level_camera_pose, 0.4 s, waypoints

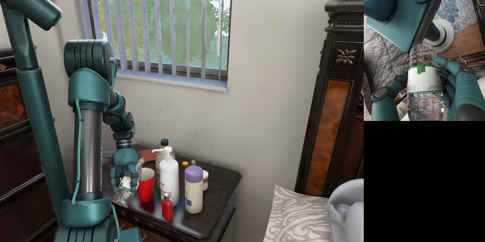R -212 625 799, 10 86 -49, -65 43 62, 56, tips 0 -39 144, 35 29 146, 12 36 147, -12 34 147, -35 22 145. Camera 1508, -1 41 91, 100 2 0
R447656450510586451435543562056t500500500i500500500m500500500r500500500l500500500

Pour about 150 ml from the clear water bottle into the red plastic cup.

R446656448503575434431549553041t500517497i500493498m500491499r500490498l500500501
